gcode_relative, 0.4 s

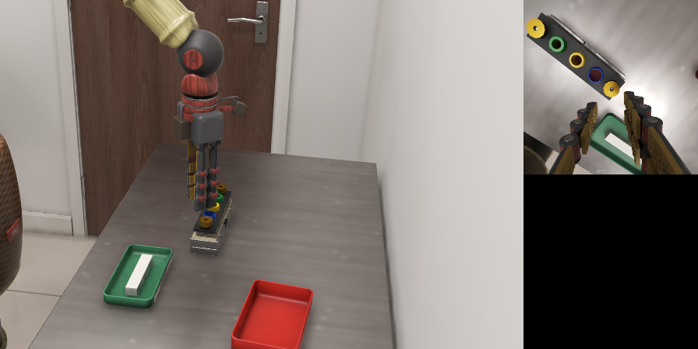R 632 -96 134, 0 0 -100, 63 -78 0, 36. Camera 821 -1220 747, -6 89 -45, 99 9 5

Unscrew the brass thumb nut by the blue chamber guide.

G91 G1 X9.7 Y7.3 Z-15.1 A0.2 B0.2 C-25.8 S35.7
